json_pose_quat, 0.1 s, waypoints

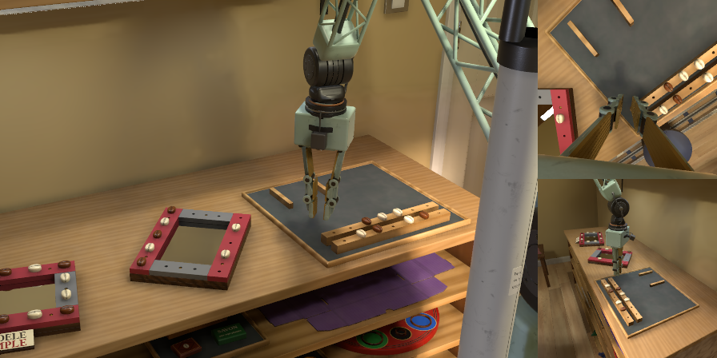R 817 -124 860, 1 1 -100, -72 -69 -1, 22. Camera -496 745 1681, 79 -44 -43, -48 -88 1
{"arm": {"position": [0.817, -0.124, 0.860], "rotation": [0.004, -0.920, 0.391, -0.002], "gripper": 0.022}}

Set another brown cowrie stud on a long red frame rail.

{"arm": {"position": [0.802, -0.151, 0.860], "rotation": [0.001, -0.948, 0.318, 0.002]}}
